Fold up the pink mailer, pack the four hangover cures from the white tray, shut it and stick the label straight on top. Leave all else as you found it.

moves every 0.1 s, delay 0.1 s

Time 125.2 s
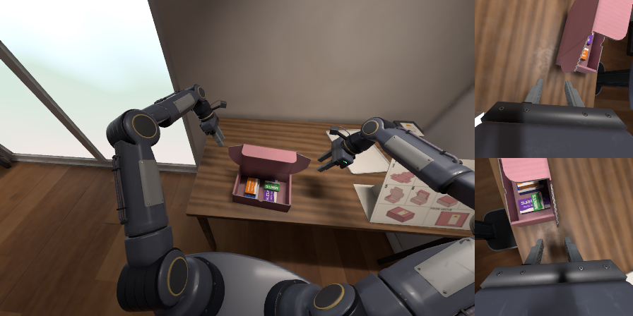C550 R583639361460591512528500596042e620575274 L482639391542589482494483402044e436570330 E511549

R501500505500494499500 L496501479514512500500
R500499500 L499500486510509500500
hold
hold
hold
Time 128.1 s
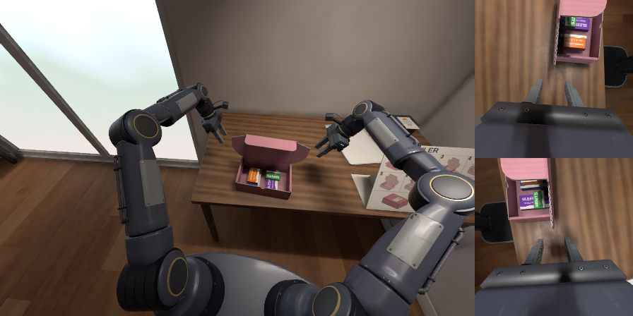C550 R586639379460591508520500598042e611586296 L484639400540591491480500402044e437571331 E511549

R502499509 L503500509 B489500500
R501499508 L501500508 B491500500
R501499505 L501499505 B493500500
R501500503 L501499504
R500499501 L500499500 B498500500
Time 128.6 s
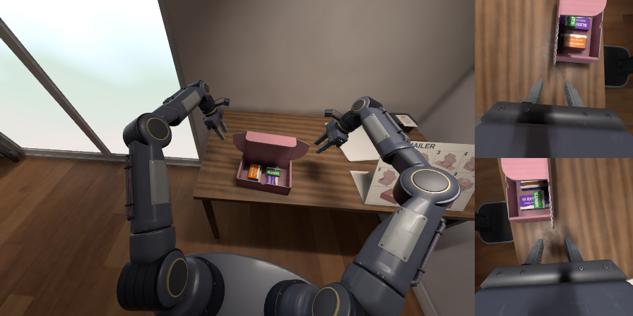C550 R588639384460591508520500598042e607589301 L485639406540591492480500402044e441576335 E511549

hold
hold
hold
hold
R488505500501501500497 L512505497501500500496
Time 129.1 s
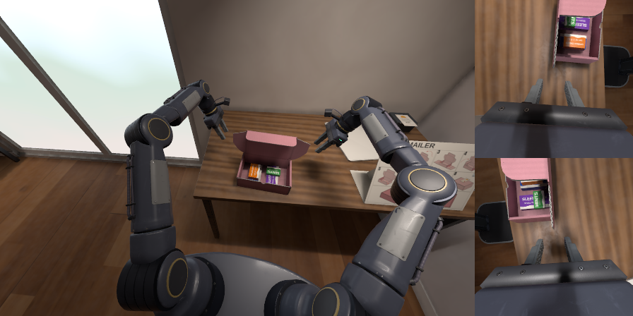C550 R588639385460591508520500598042e607589301 L485639406540591492480500402044e441576335 E511549

R477511502501503500478 L525510494501499500476
R473513503 L530513493501499500500
R476511503501502500500 L526512494
R485506502 L515507496
hold
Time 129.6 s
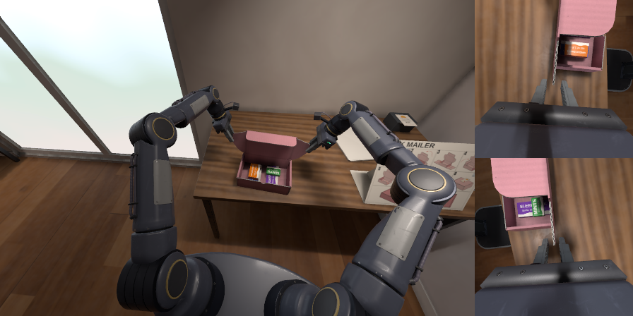C550 R578644386460591510523499597020e606589302 L495644404540591493481501402021e445576335 E511549

hold
R499499499500500500480 L499500499500500500480
hold
hold
hold
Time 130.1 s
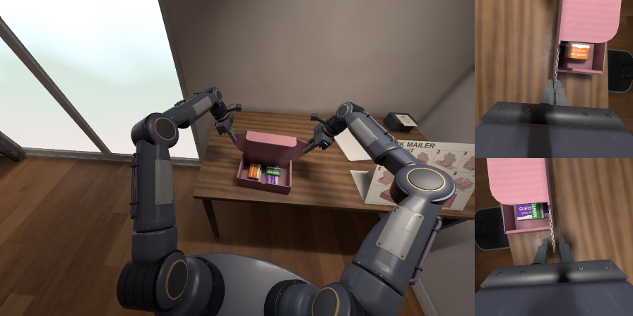C550 R577644387461591511523499597013e606589302 L497644404540591493481501402003e445576335 E511549

R500499498
hold
R500499498500501500500 L499499498500499500500
R499499496500507500500 L499499495500493500500
R498499493500514500500 L498500492500486500500
R497499491500518500500 L499500489500481499500
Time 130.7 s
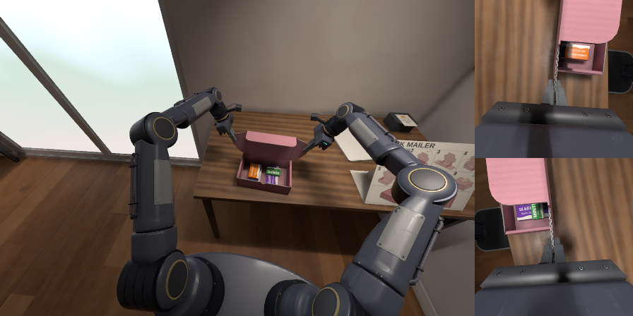C550 R577644386461591512527499596002e607588300 L497644403540591495484501401002e444574334 E511549

R496499490500519500500 L499500489500481499500
R496500491500519500500 L500500490500481500500
R495500491500519500500e505486485 L501500491500481500500
R495499492501519500500 L501500490501481500500
R494500492501519500500 L501500490501481500500
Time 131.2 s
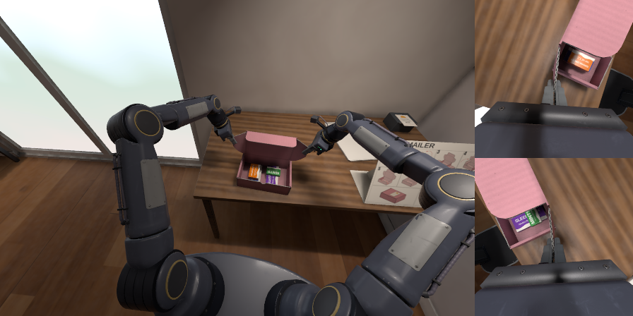C550 R575645382467591525557498582002e612580292 L497645399541591509518502402002e441564327 E511549

R493499492501519500500 L502500490501481499500
R493499492501519500500 L502500491501481499500
R492500493501519500500 L503500491501481499500
R492500493501518501500 L504500491501482499500
R492500493501519501500 L505500491501481499500
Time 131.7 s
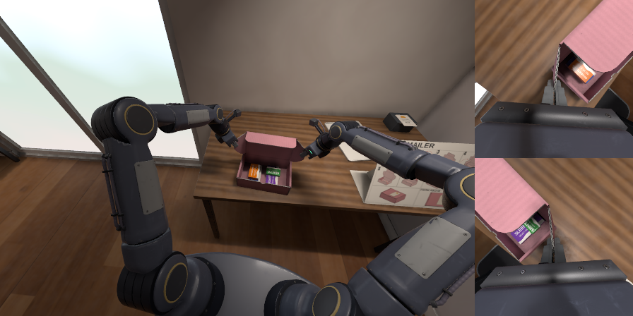C550 R572645379477590537581496559002e609569286 L498645394537590524550503413002e443555320 E511549

R492500494501518501500 L505500491501481499500
R491500495501519501500 L505500491501481499500
R491500495502519501500 L506500492501482499500
R491500495502518501500 L506501492501482499500
R491501495502518501500e479487503 L506501492502482498500
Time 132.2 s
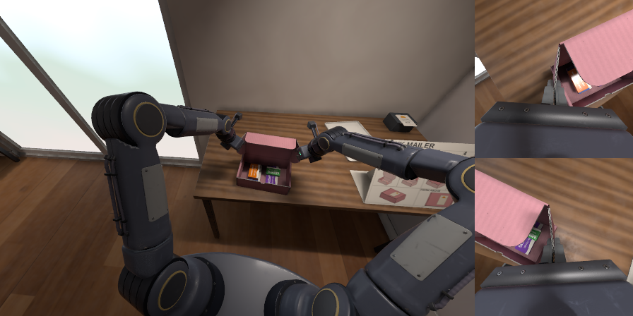C550 R568645376490588546596496528002e600559284 L501645390528588537576503435002e453548313 E511549

R490501496502518501500e478488504 L506501493502482498500
R490501496502519501500e476489506 L507501493502481498500
R490501497503519502500 L508501494502481498500
R491501498503518502500 L508501494502481498500
R490501498503519502500 L508501494502481497500
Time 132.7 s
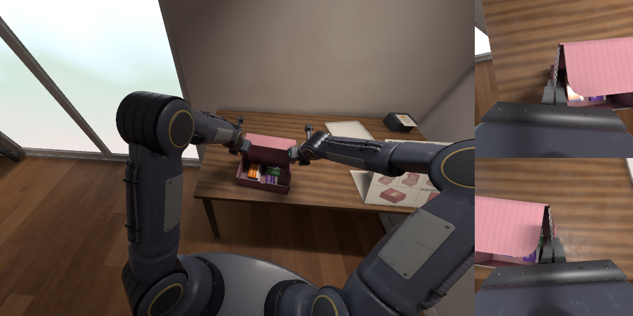C550 R563646375504586551600498496002e588551285 L504646387517586548593502464002e469544305 E511549

R491502498504517502500 L507502495503483497500
R494504495509511500500 L504505493508489497500
R496507491513505498500 L500508491512496497500
R497509489514501497500e487497502 L498509489515500497500
R498511489514500497500e501506508 L497510490515500497500
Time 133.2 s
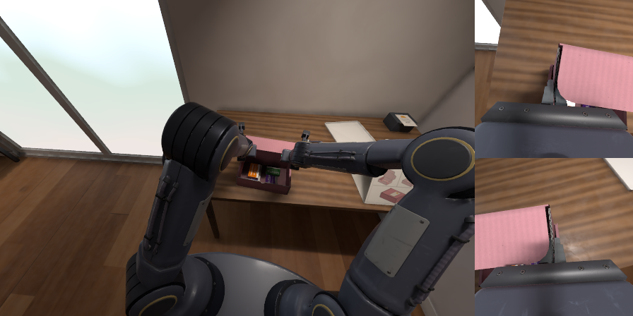C550 R560648373516579560596501473002e576547287 L507648384510579560599498486002e487545296 E511549

R498512490514500497500e515515513 L498511491515500498500
R498514491516501497500e517522520 L498513491517500497500
R498515491517501497500 L498514491518499497500
R498517492518500497500 L498515491519499497500
R498517493518500497500 L498515493519499497500
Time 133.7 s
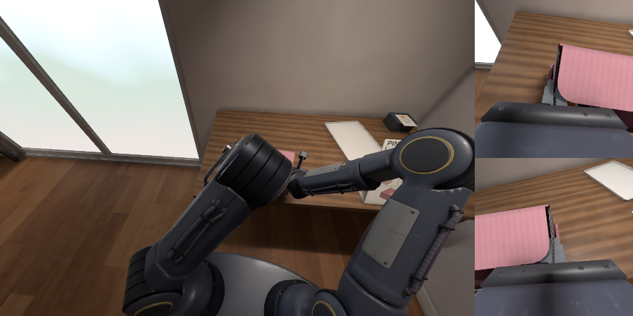C550 R559654369520557580596503473002e581555295 L506654380515558580599496485002e508556289 E511549

R498512495513500498500 L498510495514500498500
L499504498
hold
hold
hold
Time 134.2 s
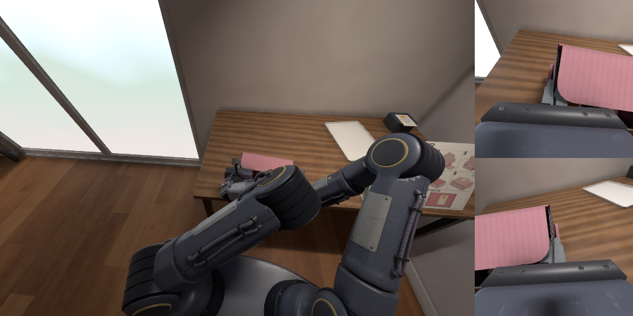C550 R558658367522540589597505474002e581566305 L505658378516541590599495484002e521571288 E511549

hold
L500500499501500500511
hold
hold
L499499500
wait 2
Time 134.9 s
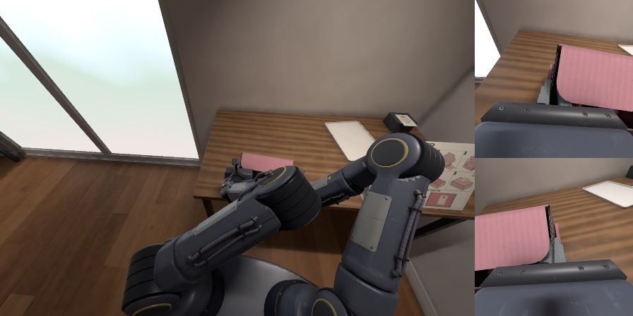C550 R558658367522540589597504474002e581566305 L505659378516541590599495484013e522571288 E511549

L499500496497500501500
L498501489490501503500
L495501482484502504500
L492501477482504506500
L489498475482505506500
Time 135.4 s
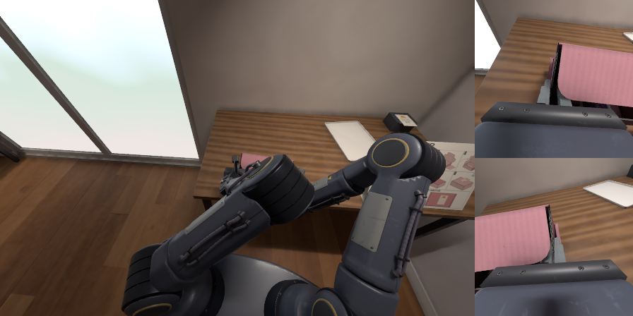C550 R558658367521540589597505475002e581566305 L504659373516555582598497483013e516563287 E511549

L484489476482506501500
L483478479481505496503
L489469485480505494500
L499464493481505494495
L506464501483504495500
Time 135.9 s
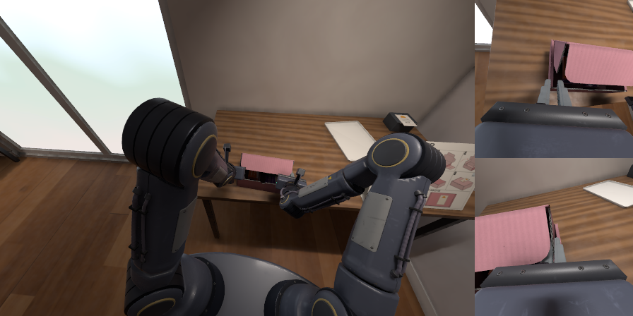C550 R558658367521540589597505475002e582566305 L499650363524578558596488475013e479539290 E511549

L512466506484503496484e431500512
L521472510483504495500e461508519
L530478512482505494500e483512526
L533482514481505494500e497516532
L535483514481505494500
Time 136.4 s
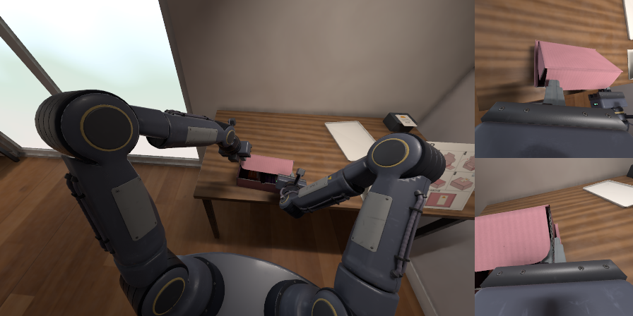C550 R558658367521540589597505475002e582566305 L509636368535589531593472474000e449538297 E511549

L535486514481505493500
L535491514481505493500
L531505513481505494500
L527518511482504495500
L521523508487503496500
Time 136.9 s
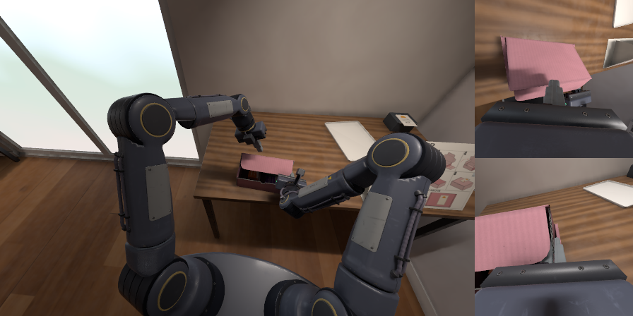C550 R558658366521540589597505475002e582566304 L526633375546589496587454479000e455550316 E511549

R500501500500500500511 L515520505493502497500
L508514500
R500501499498500500500 L502508496
R499501493492500501500 L499504493
R497501485486498502500 L498504493
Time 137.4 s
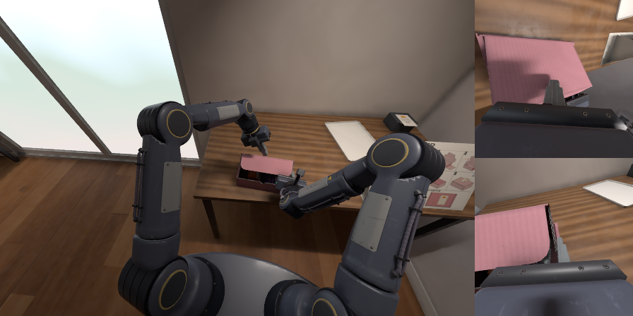C550 R558659366521542588597504475013e581566304 L531641376548586486584450482000e460561326 E511549

R497501478482496502500
R497500474481496501500
R493496470486497500500
R486490467492498500519e489478480
R477483474496500501500
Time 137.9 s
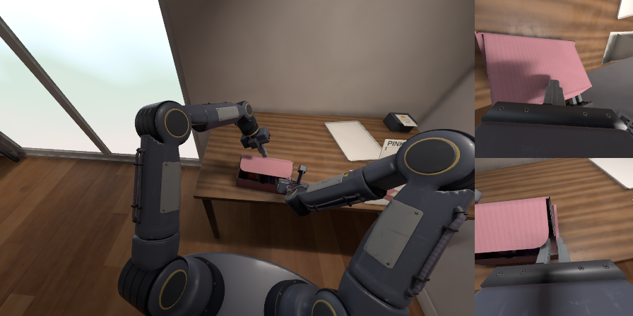C550 R555658352516565574598500480013e581552291 L531642375549586486584450482000e459560326 E511549

R470476485496500501540
R465475498496500501540
R465477508496500501540
R468484513496500501537
R475490513496500501500
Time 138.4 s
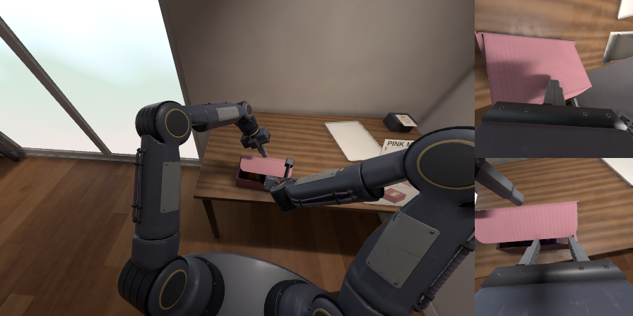C550 R540648351515570570598500480064e573545285 L531642375549586486584450482000e459560326 E511549

R484495508
R494498503
hold
hold
hold
hold
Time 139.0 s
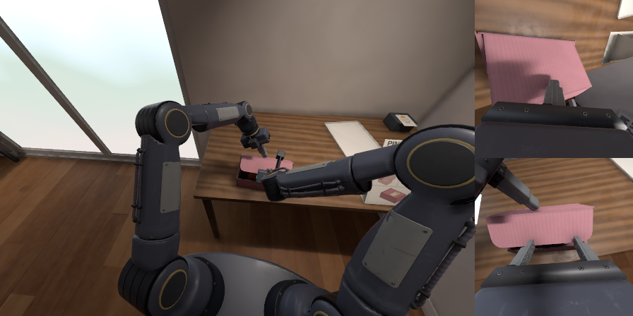C550 R535646354514572568598500480080e569544286 L531642375549586486584450482000e459560326 E511549

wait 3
R500502502 L498500497
R501505505 L498501496
R501510507 L498502495
R502514507 L498503495
R501518505 L498505493
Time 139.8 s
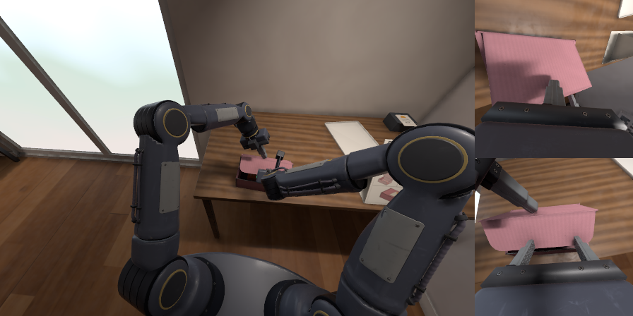C550 R535649356514572568598500480080e569546288 L530643374549586486584450482000e459560325 E511549

R501519502 L497508490
R500520500 L497511489
R500519499 L497512488
R499518498 L498513489
R499516497 L498513489
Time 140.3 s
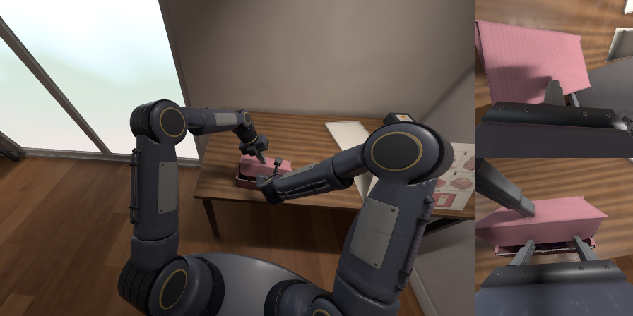C550 R535659357514572568598500480080e568552296 L529648370549586487584450482000e457559325 E511549

R499511496 L498513491
R500505495 L498514491
R500501495 L499514492
R500498494 L499516492
R503495486 L499516493
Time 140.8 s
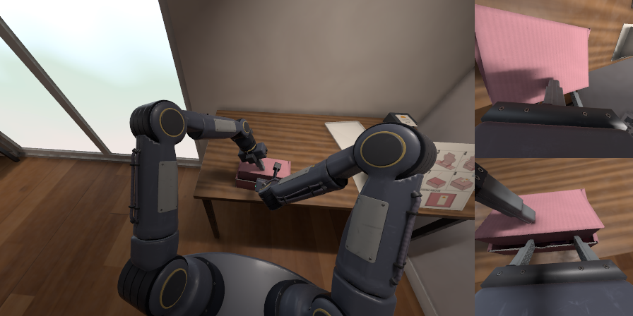C550 R535663355514572568598500480080e567555300 L528656366549586487584450482000e457560326 E511549

R507492479500500499500 L499516494
R512490481499500497500 L499516495
R517489486497499494491 L499517496
R521488489495498489500 L500515497
R523487489494497485481 L500511498
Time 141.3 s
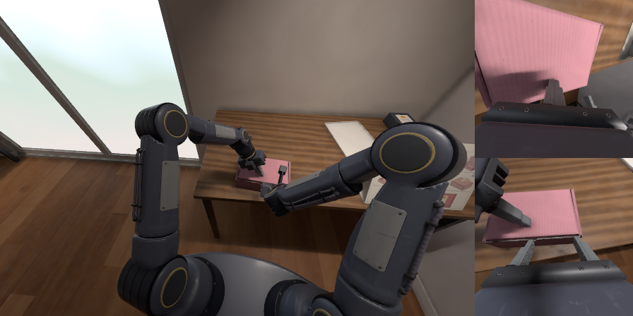C550 R542658347519573566598491481080e569549292 L528664364549586486585450482000e457564329 E511549

R524486491493497482500e493486483 L500507498
R526485494493497482482e494488485 L500504499
R526485499493497482500 L500502499
R525485503493497482490 L500499499
R523485509492497482500 L497486500
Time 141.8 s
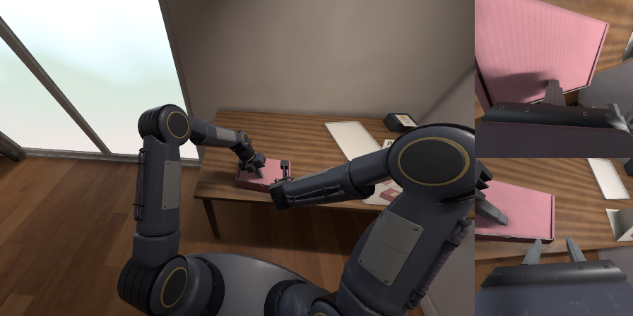C550 R554652345536572559592462489042e568544286 L528666364549586486584450482000e457565330 E511549

R522484514493497482489 L493472502500499501500
R520486518493497482500 L483467510500499502500
R518487520493497481500 L473474517501500503500
R517488522493497482500 L464484524502500508500
R516487522493496482500 L461490527504500514500
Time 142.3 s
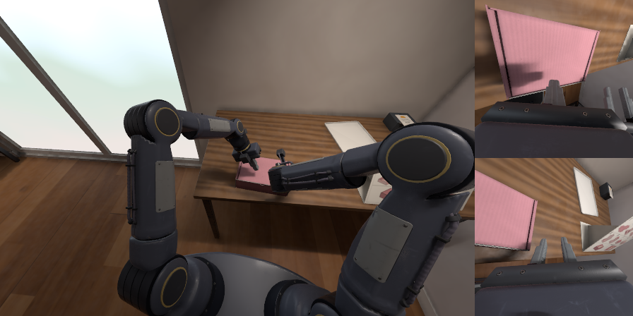C550 R564645354556564552575434501028e565545287 L520655369545588487586453482000e454559325 E511549

R517487521493496482500 L462493526505500517500
R517487521493497482500 L462494526505500517500
R517488522493497482500 L460494527505499517500
R516488521493496482500 L462494526505500517500
R517487521493496482500 L467495523505500518500
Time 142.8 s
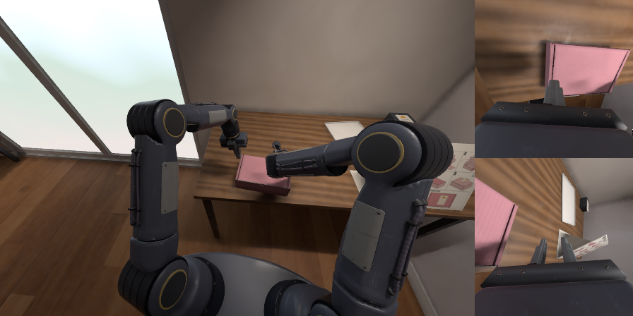C550 R573639365571551548551415515028e560549294 L499651383518598495596481480000e457558323 E511549

R517487521494497482500 L475496517504500516500
R517488521494497482500 L486497509503500510500
R514489519493496482500 L495499502
R512490515493496482500 L499499499501500501500
R509492511494497483500 L500499499
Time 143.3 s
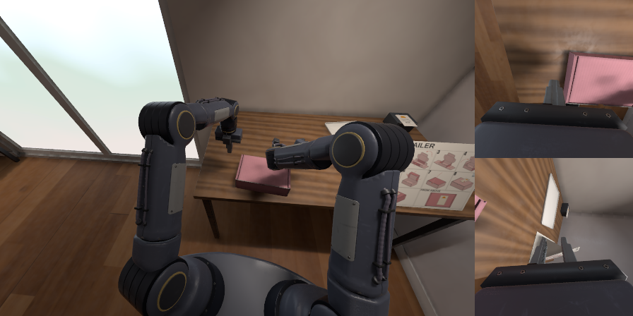C550 R581633376581533548520406529028e556554300 L491650389500600500598500479000e463559324 E511549

R505495506496498489500
hold
hold
hold
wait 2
R500495499e502497501 L500494499e500498502
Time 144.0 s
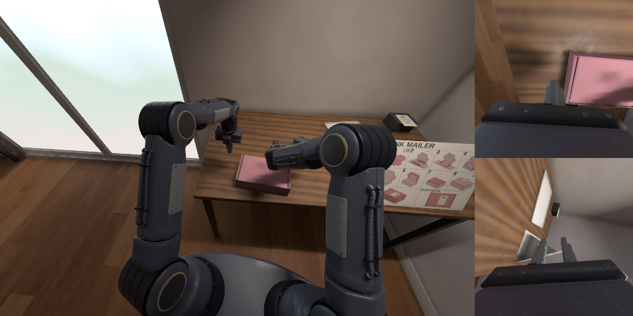C550 R583631379584524549507406534028e553557303 L491650390500600500598500479000e463558324 E511549

R500486499e502488501 L500486499e500489502
R500478499e501480500 L500478499e501481501
R500473498e500476499 L500473499e501478501
R500473498e501477499 L500473499e500479500
R500475499e501478500 L500475499e500480501
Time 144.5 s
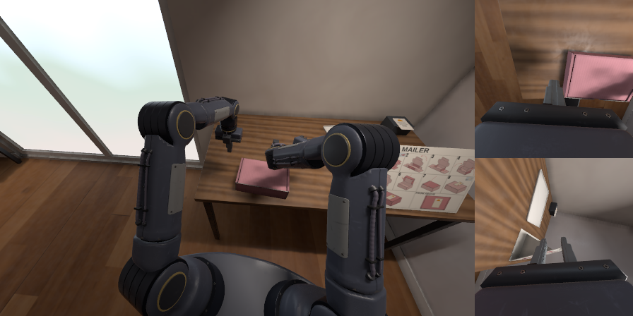C550 R583630379584524549508406534028e553557303 L491649390500600500598500479000e463559323 E511549

R500480499e500481502 L500480499e501481502
R500487499e498486505 L500487499e502485504
R500495499
hold
hold
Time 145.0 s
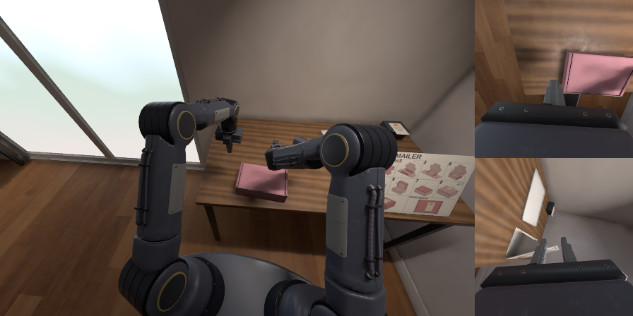C550 R583632379584524549508406534028e553557303 L491650390500600500598500479000e463558324 E511549

hold
hold
B500499500
B502495502
B505488504
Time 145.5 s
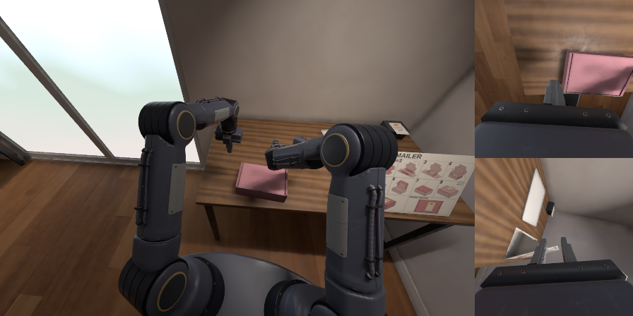C550 R583631379584524549508406534028e553557303 L491650390500600500598500479000e463558324 E511549

B508480507
B510473508
B513466511
B516461513
B519454515
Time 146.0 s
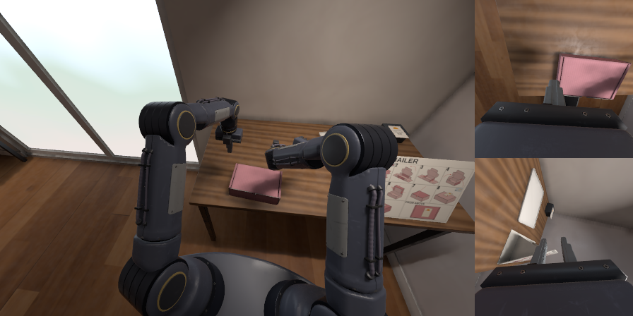C550 R583631379584524549507406534028e554557303 L491650390500600500598500479000e463559324 E511549

B520450516
B523444518
B524441519
B526437520
B527434522
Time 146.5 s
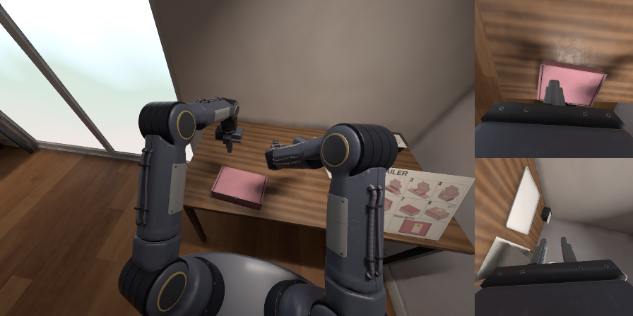C550 R583631379584524549508406534028e550557302 L491650390500600500598500479000e460559323 E511549

B528430523
B528431522
B529429523
B530429523
B528430523
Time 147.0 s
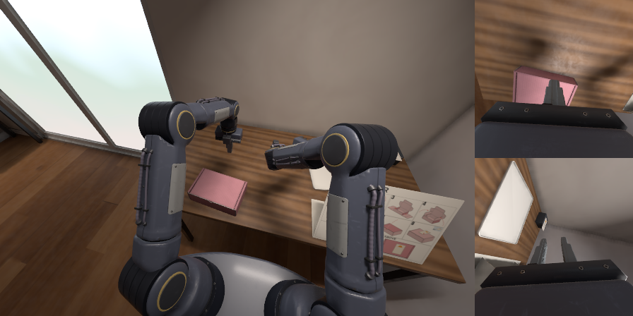C550 R583631379584524549508406534028e550557302 L491650390500600500598500479000e459558323 E511549

B528431522
B527433522
B526438520
B525440520
B523444518
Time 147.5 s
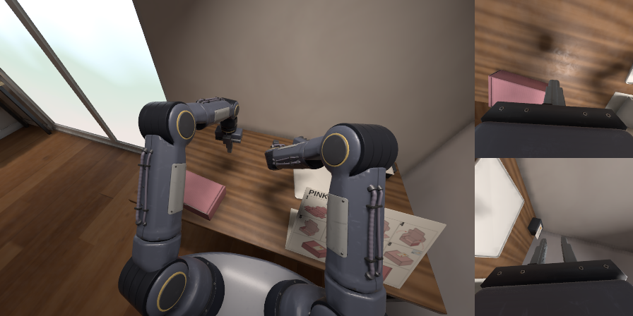C550 R583631379584524549508406534028e553557303 L491650390500600500598500479000e462558324 E511549

B521448517
B518455515
B515461513
B513467511
B510474508
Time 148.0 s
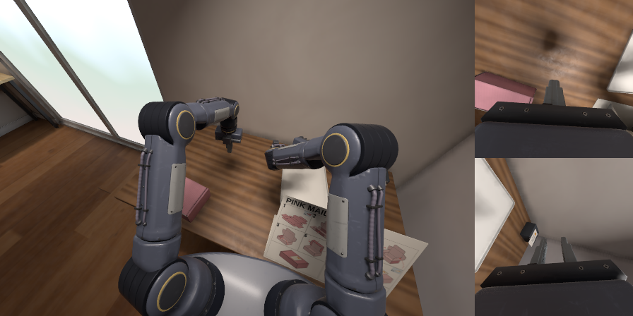C550 R583631378584524549508406534028e551557302 L490650389500600500598500479000e461558323 E511549

B508480506
B505487504
hold
hold
hold
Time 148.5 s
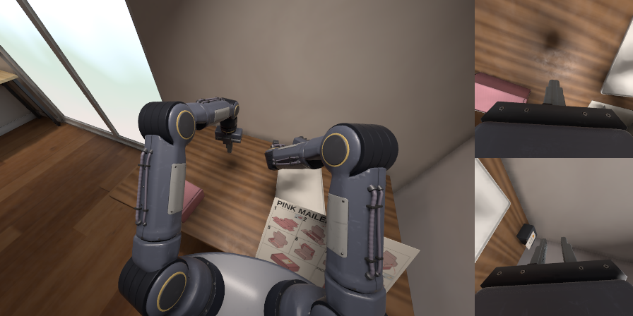C550 R583631378584524549508406534028e552557303 L490650389500600500598500479000e462558323 E511549

hold
hold
hold
hold
hold
R514507492500502500500
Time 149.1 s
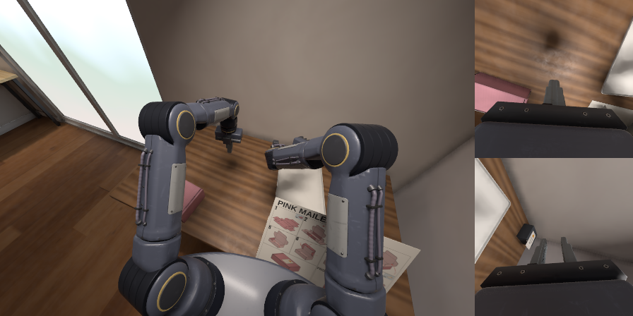C550 R583631379584524549508406534028e553557303 L491650390500600500598500479000e463558324 E511549

R528515484500503500500
R538521479500504500500
R541522478500504500500
R542523477500505500500
R541522477500504500500
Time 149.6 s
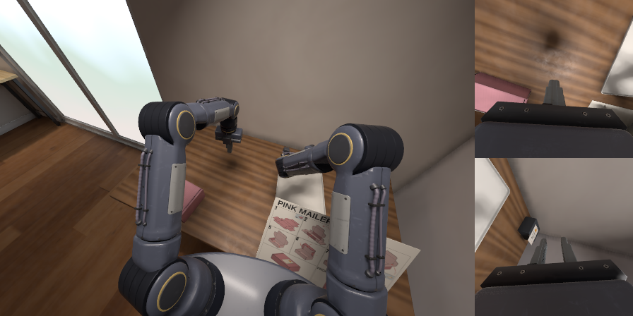C550 R597639372586524544509406533028e558559305 L491650390500600500598500479000e463558324 E511549

R542522477500504500500
R541522477501504500500
R542523478501505500500
R541524479500505500500
R542524484500504500500
